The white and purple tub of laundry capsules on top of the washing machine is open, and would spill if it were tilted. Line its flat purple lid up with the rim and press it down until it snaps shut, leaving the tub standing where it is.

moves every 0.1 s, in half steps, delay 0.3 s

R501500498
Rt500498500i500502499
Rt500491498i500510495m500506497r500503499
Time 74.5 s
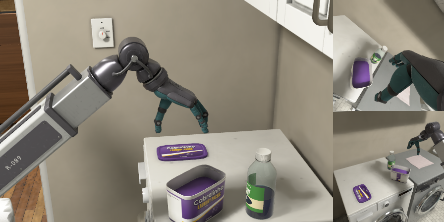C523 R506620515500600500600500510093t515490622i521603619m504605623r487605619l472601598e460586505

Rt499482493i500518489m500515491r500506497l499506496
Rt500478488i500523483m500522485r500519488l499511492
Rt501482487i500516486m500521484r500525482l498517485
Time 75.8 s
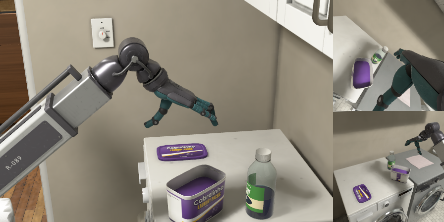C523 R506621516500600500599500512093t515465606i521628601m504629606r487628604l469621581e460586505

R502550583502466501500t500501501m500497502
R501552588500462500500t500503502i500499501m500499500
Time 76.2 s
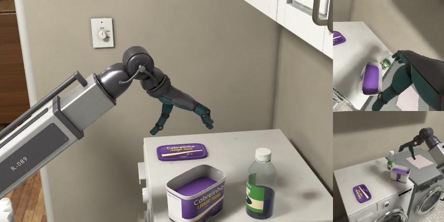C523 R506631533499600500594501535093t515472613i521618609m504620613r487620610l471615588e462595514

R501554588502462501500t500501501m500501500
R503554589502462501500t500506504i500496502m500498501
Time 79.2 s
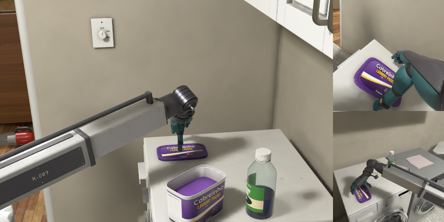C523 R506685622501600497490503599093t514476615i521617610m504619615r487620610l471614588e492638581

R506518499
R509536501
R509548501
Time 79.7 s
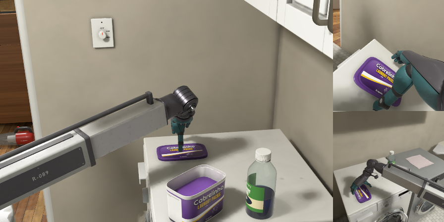C523 R507687622501600497491503600093t514476615i521617610m504619615r487620610l471614588e493641581

R501526498
R499514497
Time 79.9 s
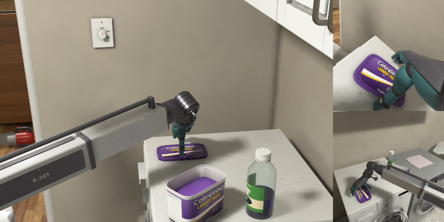C523 R507693622501600497490503599093t514476615i521617610m504619615r487620610l471614588e494646582

R500512500
hold
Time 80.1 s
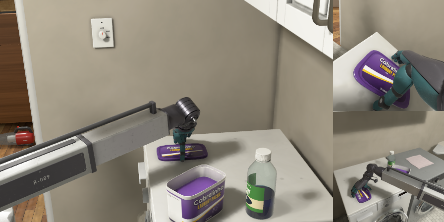C523 R508696622501600497491503600093t514476615i521617610m504620614r487620610l471614588e494648581

hold
R501506498t502502500i500498501m501498501r500498501l500499501
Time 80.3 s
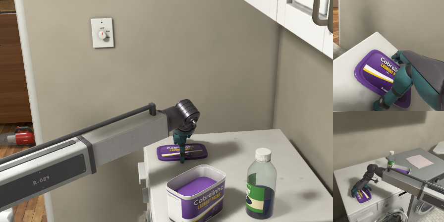C523 R508696622501600499491501600093t514476615i521617610m503620614r487620610l471614588e493648581

R501500498t502506503i500495504m500495504r500495504l501496503
Rt502509504i500492506m500491506r500492506l501493506
Rt501511506i500490507m501488508r500490506l500491507
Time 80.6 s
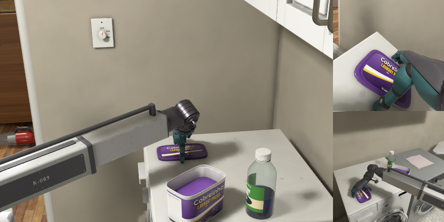C523 R508696622501600499491501600093t514476615i521617610m504620614r487619611l471614589e493648581

R501504498i500494503m501492504r500494503l500495504
Ri500495502m501490504r500495503l500496503
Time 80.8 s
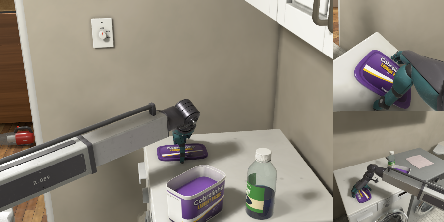C523 R507696622501600498491502600093t514478616i521614613m503619615r487617613l472612591e493648581

Rt500499499i500495502m501493502r500496502l500496503
Ri500493502m501492502r500494502l500495503
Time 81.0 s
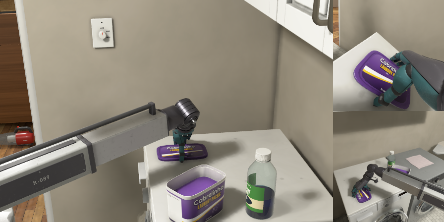C523 R507695623501600499491501600093t515482619i521609617m503618618r487610617l472605596e493647581

Rt500501499r500495501
Rt500506501i500493503m501490504r500495501l500497502
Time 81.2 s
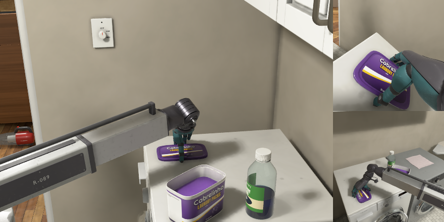C523 R507695623501600498491502600093t515482619i521608617m503617618r487609618l472604597e493647581

Rr500495501
Rr500498500
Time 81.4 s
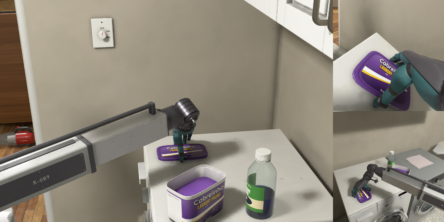C523 R507695623501600499491501600093t515481618i521606617m503616617r487607618l472600599e493647581

Rr500497501
R502506497
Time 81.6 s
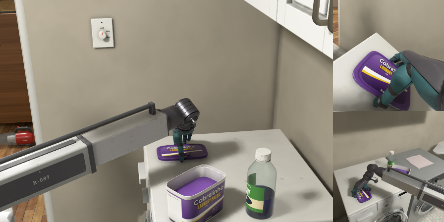C523 R507695623501600499491501600093t515482618i521607618m503616618r487607618l472600599e493647581

R502502497
R502500497
R503498495
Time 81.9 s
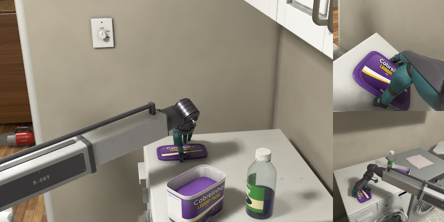C523 R507695623501600499491501600093t515482618i521607618m503616618r487606618l472599600e493647581

R502494497
R501490496t498505501m500494501
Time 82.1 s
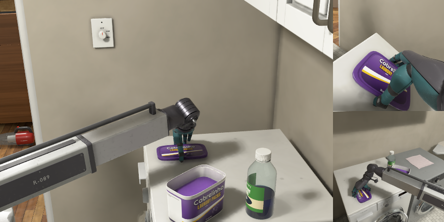C523 R507695623501600499491501600093t516482618i521606618m504615619r487606618l472599600e493647581

R501482491m499499500r501497501
R503472485m500498500r501498501
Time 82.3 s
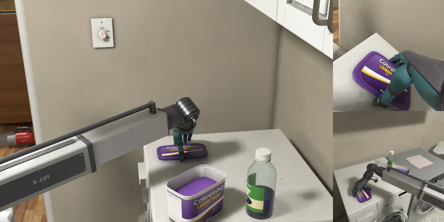C523 R508694622501600498490502600093t516482618i521606618m504612620r487606618l472599600e494646581

R504458476499506502500
R506446470500512500500
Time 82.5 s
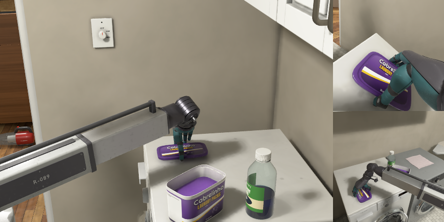C523 R508693622501600497490503600093t515482618i521606618m504608621r487606618l472599600e493646581

R506438466500522500500t500505501i500495502r500504498
R507436461500532500500
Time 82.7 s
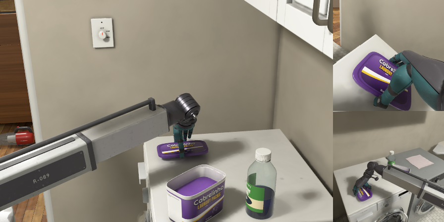C523 R508688620500600497492503600093t515482618i521606618m504607621r488607618l472599600e493641579

R507440461500536500500
R506448463500536500500
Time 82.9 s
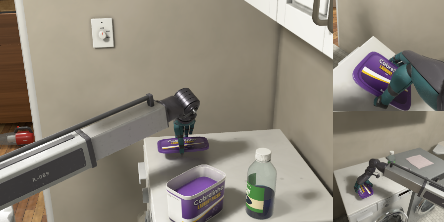C523 R508682616500600497500503600093t515483618i522606618m504607621r488607618l472599600e492635575

R505454465502536501500
R506456463502536501500
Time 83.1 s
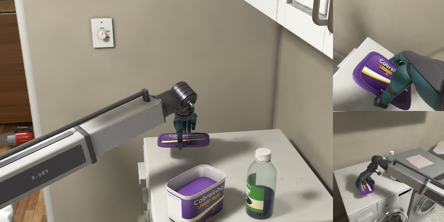C523 R509675612500600497514503599093t515483618i522606618m504607621r488610616l472599600e489629571

R509460462500536500500
R509464462498536499500
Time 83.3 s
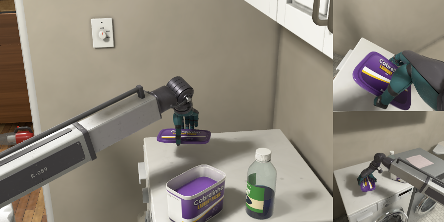C523 R509670608499600498527502596093t515483618i522606618m504607621r488611616l472599600e486625568

R506468463500536500500
R505470460501536498500
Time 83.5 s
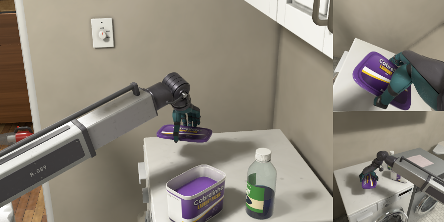C523 R510665604498600498540502592093t515483618i522606618m504607621r488611616l472599600e483622565

R506474458500536500500
R506478458500536500500
